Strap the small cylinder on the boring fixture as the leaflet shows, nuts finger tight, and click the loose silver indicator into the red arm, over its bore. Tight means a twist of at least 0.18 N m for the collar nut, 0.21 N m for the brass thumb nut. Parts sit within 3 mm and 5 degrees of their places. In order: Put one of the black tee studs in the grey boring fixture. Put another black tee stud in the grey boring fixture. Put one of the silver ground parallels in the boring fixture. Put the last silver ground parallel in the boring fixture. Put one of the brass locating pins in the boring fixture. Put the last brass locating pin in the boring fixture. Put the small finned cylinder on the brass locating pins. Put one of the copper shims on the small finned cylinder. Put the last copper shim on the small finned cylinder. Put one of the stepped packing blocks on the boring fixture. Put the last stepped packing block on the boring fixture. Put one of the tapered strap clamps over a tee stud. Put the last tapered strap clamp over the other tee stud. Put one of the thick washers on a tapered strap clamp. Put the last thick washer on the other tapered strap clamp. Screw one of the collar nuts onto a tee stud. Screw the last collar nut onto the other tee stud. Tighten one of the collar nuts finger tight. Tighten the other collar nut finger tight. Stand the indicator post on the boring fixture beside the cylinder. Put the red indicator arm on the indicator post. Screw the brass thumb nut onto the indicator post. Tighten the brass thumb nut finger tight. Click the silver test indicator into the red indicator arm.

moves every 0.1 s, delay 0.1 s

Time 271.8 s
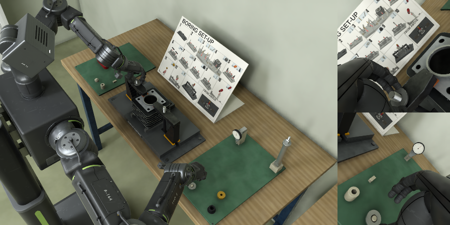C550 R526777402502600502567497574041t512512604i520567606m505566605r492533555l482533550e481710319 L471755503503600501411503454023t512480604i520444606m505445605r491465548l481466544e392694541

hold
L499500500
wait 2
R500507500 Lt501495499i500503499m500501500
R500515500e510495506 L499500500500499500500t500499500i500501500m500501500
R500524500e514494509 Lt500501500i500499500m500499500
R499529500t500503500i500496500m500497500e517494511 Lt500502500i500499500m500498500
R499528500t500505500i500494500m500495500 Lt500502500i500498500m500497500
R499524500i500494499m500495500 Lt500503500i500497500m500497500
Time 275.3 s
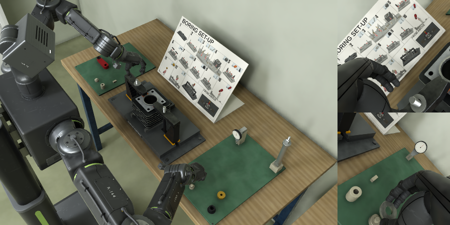C550 R526777405501600503567497574022t512520604i520555606m505555605r491535549l482535544e484708321 L469745509503600500412503453037t513485604i520436606m505436605r491466555l482467550e383691542

R481449542501500500500 L473520565500501501500e447516504
R478455551 L473521567e450515501
R476461556 L473521567500501501500e452515499
R475468560 L473522567e459515497
R473472563501500499500 L472522568500501500500e464514496
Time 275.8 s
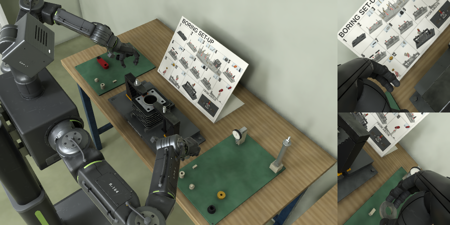C550 R519759422501600503567496574022t512520604i520555606m505555605r491535549l482535544e496705331 L460753533502600500411501455037t513485604i520436606m505436605r491466555l482467550e364697542

R473475564e548488563 L472522568500501500500e469510495
R472475565e543486569 L472521568e477509496
R472476565502499500500e537488572 L472521568501501501500
R472476564e530484576 L473520568
R473478562e523482575 L473521568501501501500
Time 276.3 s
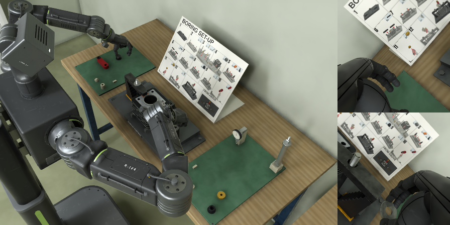C550 R509750447502600504567495574022t512520604i520555606m505555605r491535549l482535544e512700357 L449762559501600499410500456037t513485604i520436606m505436605r491466555l482467550e355700541

R475482558e515476573 L473521566
R481493543e508482557 L475523560501501500500
R488504527501500499500e504490537 L479525552501501500500
R493508512e502499519 L486526535
L492524519
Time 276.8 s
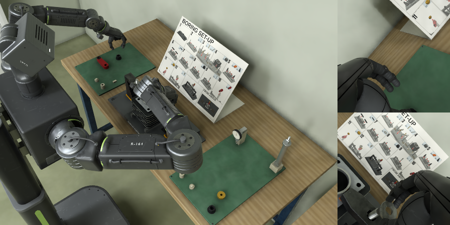C550 R501746466502600505567495574022t512520604i520555606m505555605r491535549l482535544e516694377 L440771583500600499409499458037t513485604i520436606m505436605r491466555l482467550e356704541

L496517507
R500501499501500500500
R500500499 L499503500
hold
hold
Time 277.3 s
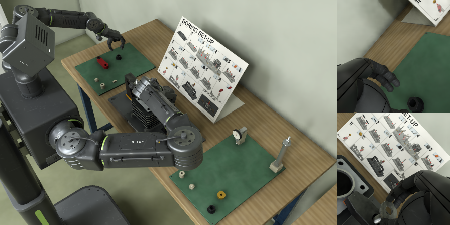C550 R500747466502600506567494574022t512520604i520555606m505555605r491535549l482535544e516694377 L438777587500600499409500458037t513485604i520436606m505436605r491466555l482467550e358705541

hold
hold
hold
R500500497 L501498497
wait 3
R500499498
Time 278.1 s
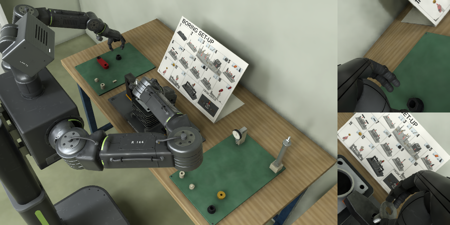C550 R500748466502600506567494574022t512520604i520555606m505555605r491535549l482535544e516695377 L439777586500600500409500458037t513485604i520436606m505436605r491466555l482467550e358705542

hold
Rt502508499i500494498r500501499
hold
R500501499498500502500
R500503499496500504500
R500504499496500504500
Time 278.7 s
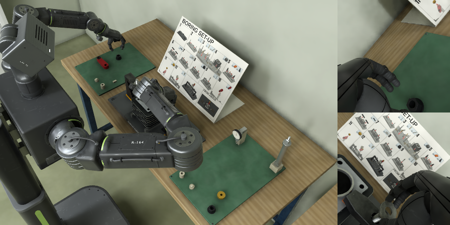C550 R501748466501600505567495574022t513520605i521555605m505554605r491535548l482535544e516695377 L439777586500600500409500458037t513485604i520436606m505436605r491466555l482467550e358705542

R500505499
R499505499
R499506499
R499506499
R500507498
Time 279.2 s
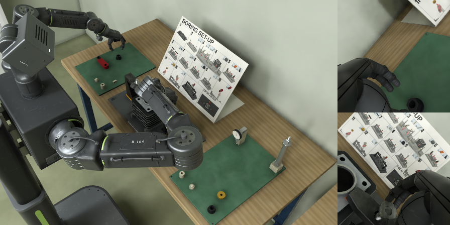C550 R500750466499600502567500574022t513520605i521555605m505554605r491536548l482535544e516695378 L439777586500600500409500458037t513485604i520436606m505436605r491466555l482467550e358705542

R500507499
R500506499
R499506499
R499506499
R499507499
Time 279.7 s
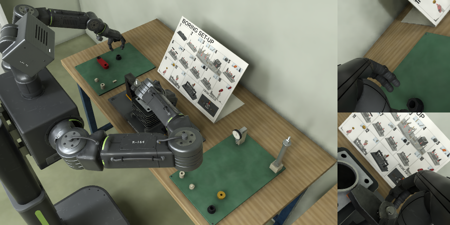C550 R500753466498600502567500574022t513520605i521555605m505554605r491536548l482535544e516697378 L439777586500600500409500458037t513485604i520436606m505436605r491466555l482467550e358705542

R500506499
R500505499
hold
hold
hold
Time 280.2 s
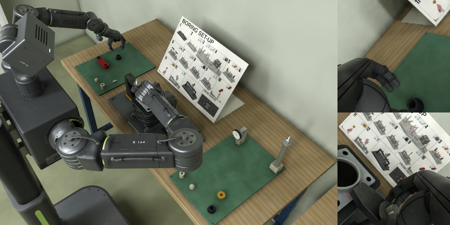C550 R500754466499600502567499574022t513519605i521555605m505554605r491536548l482535544e516698378 L439777586500600500409500458037t513485604i520436606m505436605r491466555l482467550e358705542

Rt501505499i499497499m500499500 L500507499500499500500
R499500498500499501500t500501500i500499500m500500501 L501515499500497500500
Rt500499500i500501500m500501500 L501524499500496500500
Rt500498500i500502500m500502500 L501528499500496500500t500497500i500504500m500502500
Rt500498500i500503500m500503500 L500528499t500495500i500506500m500505500
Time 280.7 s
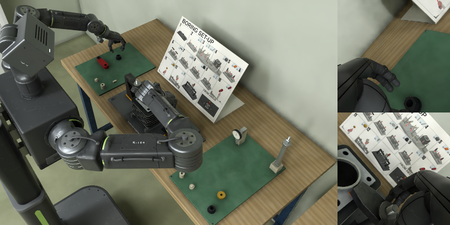C550 R500754466498600502567500575025t513518605i521556605m505555605r491536548l482535544e516698378 L439783586500600499411500455036t513485604i520437606m505436605r491466555l482467550e360707542

Rt500498500i500503500m500504500 L500524499t500495500i500506500
R500500499t500495500i500507500m500510501r500500501l500499502 L499516498t500496500i500507500m500505500
R500499499t500497500 Lt500496500i500507500m500505500
R500494499i499505500m500505501r500499505 Lt500496500i500507500
R500488498i499502500m500501500l501498503 Lt500496500i500507499m500505500
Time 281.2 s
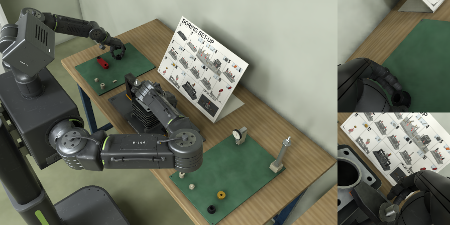C550 R500755466498600502566500575037t512514605i521563605m505564605r491535549l482534546e516698378 L439789586500600499411500454022t513479605i520447606m505443605r491466555l482467550e362710542

R500479498t500501500r500500503 L500499499t500495500i500502499m500505500
R500473499r500500502e498484498 Lt500501500m500505500
R499472499r500500502l500500501e497481500 Lt500496499i499502499m500501499
R499475499l500500501e497480499 Lt501491497i499505499m500502498r500500498l500500499
R499483499 L499495499t500491498m500501499l500500498
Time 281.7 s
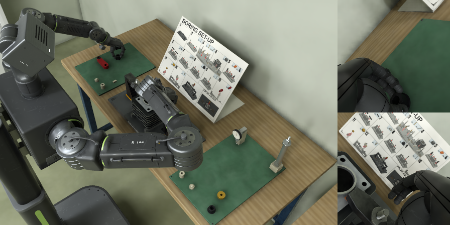C550 R500747466498600502567500575037t512514605i520564605m505564605r492534554l482532549e515692377 L439789586500600499411500454017t513478605i520450605m505447605r491466555l482467550e362710542

Rl500500501 L500490499t500494499i500503500r500500497
Rr500499501 L500482499i499503499m500503499l500500498
Rl500501501 L500477498r500500498l500500498
L500476498t501493499i499504499m500505499r500500498
L499480498m500504499r500500498l501499498
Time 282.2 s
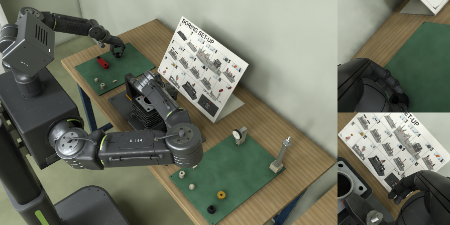C550 R500743466498600502566500575037t512515605i520564605m505564605r492534555l482533550e515690377 L439785587500600499411500454015t512477605i520451605m505446605r491466552l482467547e360708542

L499486499t501492498r500500498
Lr500499498
Li499504499m500504498l500499499
hold
Lr500499499
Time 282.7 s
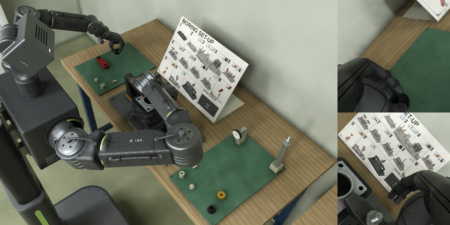C550 R500743466498600502566500575037t512515605i520564605m505564605r492534556l482533550e515690377 L439780587500600499411500454015t513476605i520452606m505446605r492465550l482465545e359707542

Lt501492498r500499499l500500499
R500500497i500499500 L500498498
R503501492500498500500 L502492494500498500500i499505498r500499499
R507504484500495500500 L505485487500496500500
R514508470500490500500 L509473475500493500500t501491497m500505498r500500499
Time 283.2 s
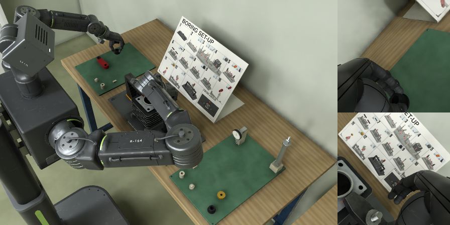C550 R501744464498600502565500576036t512515605i520563605m505564605r492534556l482533550e515691375 L439779586500600499412500452014t513476605i520452605m505446605r492464548l482465543e358706542

R520513456500484499500 L514463462499490500500r500500499
R525516445500480499500 L518458450499487500500e495483498
R528518439500478499500 L522458442499486500500t501491498l500500499
R530519437500477500500 L524463437499485500500
R530519437500477500500 L525468434499485500500
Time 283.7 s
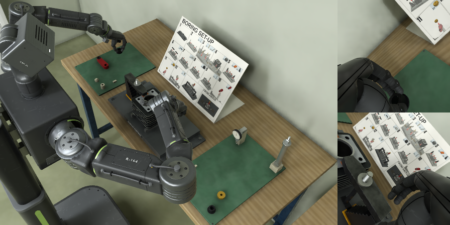C550 R512751443498600501542500591036t512515605i520563605m505564605r492534556l482533550e508699349 L447764565500600498422499438014t513476604i520452605m505447605r492464547l482465543e356701541

R530519437500477499500 L526471432499485500500
R530519436500477499500 L526473431499485499500e533484504
R530519436500477499500 L526474431498485499500
R531519436500477499500 L525474431498485499500
R530519437500476499500 L525474431498486500500e554475499
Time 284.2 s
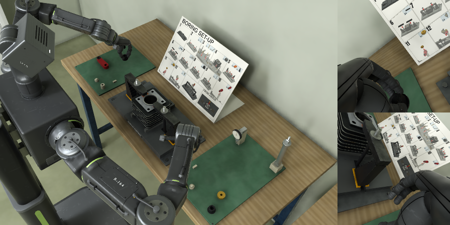C550 R523757421498600500516500599036t512515605i520563605m505564605r492534556l482533550e494705329 L457754542502600497434499425014t513476604i520452605m505447605r492464547l482465543e367695542

R530519437500476499500 L525475430498486500500e563462492
R530519437500476499500 L526475430499486500500e569449483
R529519436501476499500 L525475431499486500500e571440472
R529519436501476499500 L524476433499486500500e570437461
R529519438501477498500 L522480438499486500500e564439452
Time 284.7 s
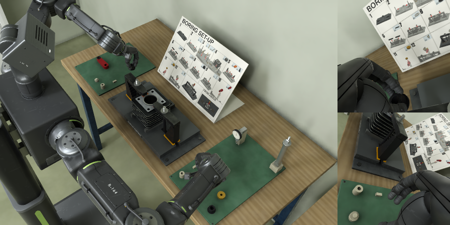C550 R536766394499600501482499598036t512515605i520563605m505564605r492534556l482533550e489707324 L469744513503600495451498413014t513476604i520452605m505447605r492464547l482465543e393677536

R526521445500479498500 L516492452499489500500e551452455
R521524454499482498500 L510503469e536468465
R514525469499487499500 L504507485e521483479
R507523483
R502516493
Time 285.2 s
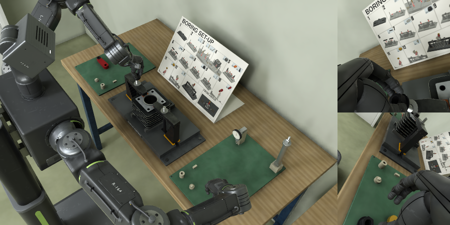C550 R543775380500600501464499593036t512515605i520563605m505564605r492534556l482533550e492707327 L473744503504600495458497409014t513476604i520452605m505447605r492464547l482465543e407664524

hold
R499503499
hold
hold
hold
hold
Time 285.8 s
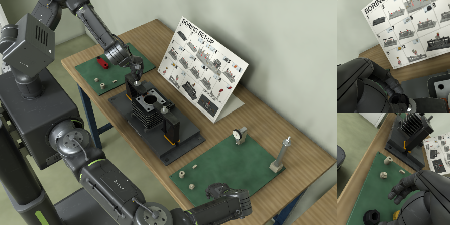C550 R544777379500600501463499593036t512515605i520563605m505564605r492534556l482533550e493707328 L473745503504600495458497409014t513476604i520452605m505447605r492464547l482465543e407664524

hold
R498499501 L498500501
R497498502 L497500502
L497500502500499500500
hold
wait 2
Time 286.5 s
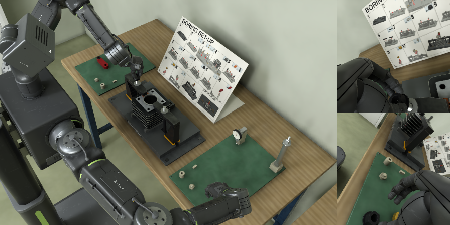C550 R543777380500600501463499593036t512515605i520563605m505564605r492534556l482533550e493707328 L472745503504600495459497409014t513476604i520452605m505447605r492464547l482465543e407664524

hold
L498500500501502499500
L498501500502505498500
L497501499503508497500
L497501499503509496500
L498503499502507497500
L498504500
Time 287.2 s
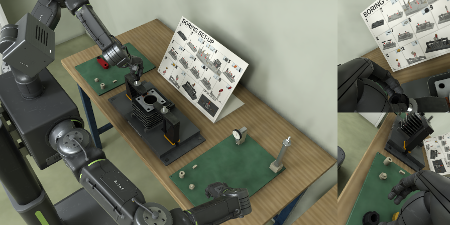C550 R543777380500600501463499593036t512515605i520563605m505564605r492534556l482533550e493707328 L472745503506600498452501412014t513476604i520452605m505447605r492464547l482465543e405664525

L499506500501502499500
L499507500
L498508500
L498507501
L498507501
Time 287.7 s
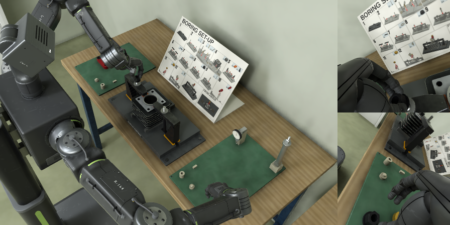C550 R543777380500600501463499593036t512515605i520563605m505564605r492534556l482533550e493707328 L472748503507600498450502414014t513476604i520452605m505447605r492464547l482465543e407666525

L498507501
hold
L499503500
hold
hold
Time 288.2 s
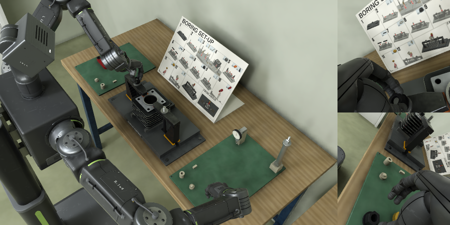C550 R543777380500600501463499593036t512515605i520563605m505564605r492534556l482533550e493707328 L472750503507600499450502414014t513477604i520453605m505447605r492464547l482465543e407667526

R499501500500504500500
R499504500500508500500
R499507500500514500500
R499509500500518500500 Lm500503499
R499510501500521500500
R499510501500523500500
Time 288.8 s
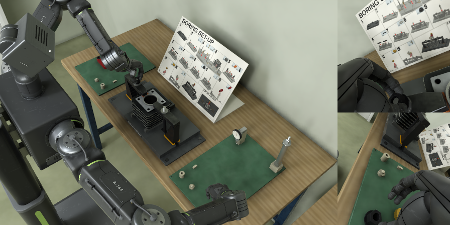C550 R543779380500600500476499597036t512515605i520563605m505564605r492534556l482533550e491707326 L472750503507600499450502414014t513477604i520453605m505447605r492464547l482465543e407667526

R499511500499523500500
R499511500499523499500
R499514500500520499500
R498516500500516499500t500504500i500497500m500497500
R498518500500510500500t500506500i500495500m500495500
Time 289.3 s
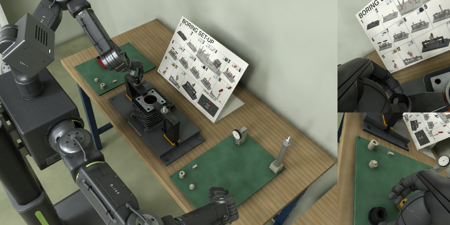C550 R544784380500600500506500600036t512515605i520563605m505564605r492534556l482533550e488707323 L472750503507600499450502414014t513477604i520453605m505447605r492464547l482465543e407667526

R499516500i500495500m500495500
R499512500t500506500i500495500m500495500
Rt500506500i500495500m500495500
Rt500506500i500494500m500495500
Rt500505500i500494500m500495500
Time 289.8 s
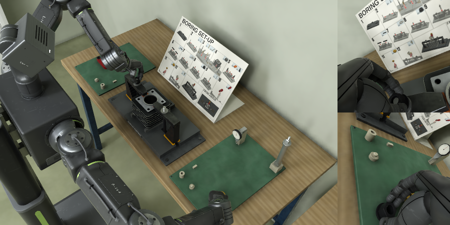C550 R544790380500600500512500599020t513523605i520556606m505556605r492534556l482533550e489708324 L472750503507600499450502414014t513477604i520453605m505447605r492464547l482465543e407667526

Rt500501500i500499500m500497500
Rt501507498i499497499m500498499
Rt501512496i499495498m500497498r500500498l501500498
R499498500t501511497
R499495501t501508498i500495499r500500497
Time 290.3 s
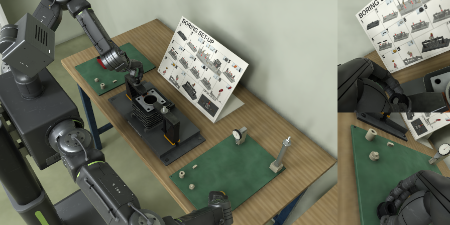C550 R543790380500600500512500599017t512525605i520555606m505554605r492534554l482533549e489708324 L472750503507600499450502414014t513477604i520453605m505447605r492464547l482465543e407667526

R499490501t501506498l500500498
R499483501r500500498l500500498e492502495
R498477501i499495498r500500498
R498476501r500500498l500500498
R498480500
